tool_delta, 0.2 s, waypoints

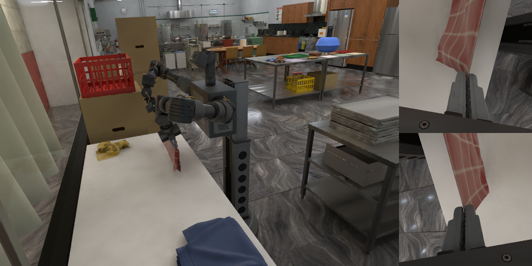R -320 605 1690, 32 95 -4, -91 29 -31, 3. L -167 605 1239, 20 93 31, 90 -29 31, 3. Base. Camera 1604, -2 40 92, 100 5 0

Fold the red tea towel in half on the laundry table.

R496481504504499499503 L502523507497503498503 B500500500
